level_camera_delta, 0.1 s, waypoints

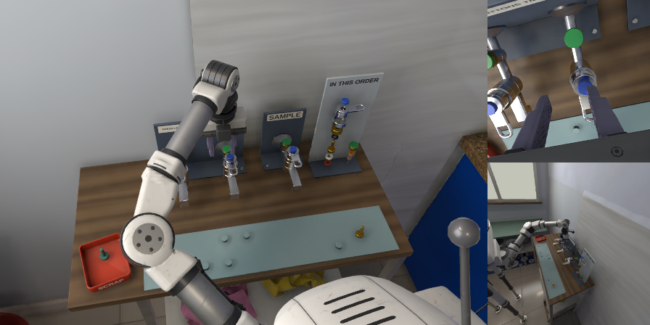R -33 763 686, 0 100 1, 98 0 17, 42. Base. Camera 924, 2 76 64, 100 -3 0

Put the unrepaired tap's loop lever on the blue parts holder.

R515507503500501500500 B499500500
